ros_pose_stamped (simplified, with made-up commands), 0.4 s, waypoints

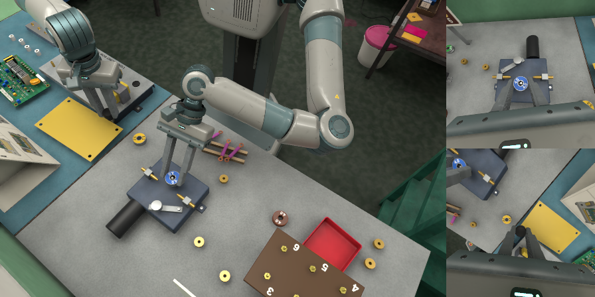R 622 -127 140, 0 0 -100, 37 -93 0, 27. L 684 109 79, 57 -1 -82, -2 -100 0, 40. Base. Camera 956 373 797, -48 -22 -85, -45 89 3
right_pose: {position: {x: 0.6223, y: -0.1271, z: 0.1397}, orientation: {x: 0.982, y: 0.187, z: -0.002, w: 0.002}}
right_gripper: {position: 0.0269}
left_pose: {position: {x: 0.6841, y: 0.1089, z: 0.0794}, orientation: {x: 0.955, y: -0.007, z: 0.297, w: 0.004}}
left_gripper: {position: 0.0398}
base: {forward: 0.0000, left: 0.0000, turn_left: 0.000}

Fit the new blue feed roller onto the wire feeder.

right_pose: {position: {x: 0.6222, y: -0.1271, z: 0.1399}, orientation: {x: 0.982, y: 0.187, z: -0.001, w: 0.001}}
right_gripper: {position: 0.0000}
left_pose: {position: {x: 0.6845, y: 0.1082, z: 0.0659}, orientation: {x: 0.955, y: -0.007, z: 0.297, w: 0.005}}
left_gripper: {position: 0.0002}
base: {forward: 0.0001, left: 0.0001, turn_left: 0.000}
